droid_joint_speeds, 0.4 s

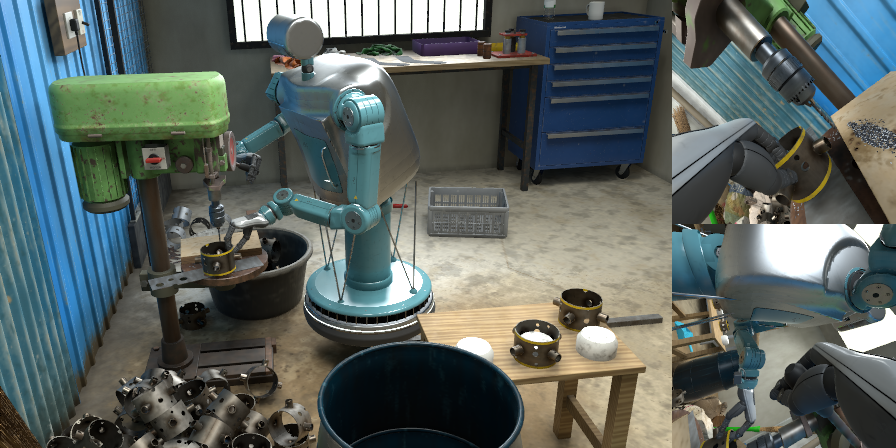R joints -31 43 24 118 -38 76 37, 312 -247 208, 47 72 -51, -29 67 68, 0, tips 13 49 121, 21 45 124, 3 50 126. L joints 24 4 -65 98 -59 -68 73, 479 -43 67, 47 -2 -89, -88 4 -47, 0, tips 15 -39 124, 21 -53 125, 5 -55 125. Torso joints 46. Base. Camera 1140 1700 897, -47 -79 -38, -85 52 -4

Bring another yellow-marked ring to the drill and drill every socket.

[0.00, 0.00, 0.00, 0.00, 0.00, 0.00, 0.00, 1.00, 0.000, 0.000, 0.000, 0.000, 0.000, 0.000, 0.000, 0.000, 0.000, -0.04, -0.13, -0.06, -0.18, -0.17, -0.02, 0.16, 1.00, 0.001, 0.012, 0.007, 0.001, -0.010, 0.004, 0.000, -0.004, 0.001, 0.000, 0.000, 0.000, 0.000]
